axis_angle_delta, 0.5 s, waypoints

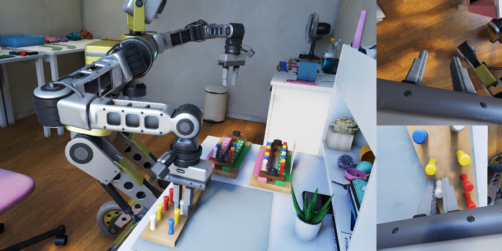R 222 -554 34, 0 0 -100, -92 38 0, 11. L 418 127 182, 0 0 -100, -83 -56 0, 39. Base. Camera 199 -1128 448, 4 94 -35, 100 -2 5

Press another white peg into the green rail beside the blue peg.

right position: 2.4 4.4 5.3; rotation: 0.94 0.30 -0.14 0.1; gripper: 0.0
left position: -0.1 0.0 0.0; rotation: -0.84 -0.12 0.52 0.5
base: 0.0 0.0 0.0
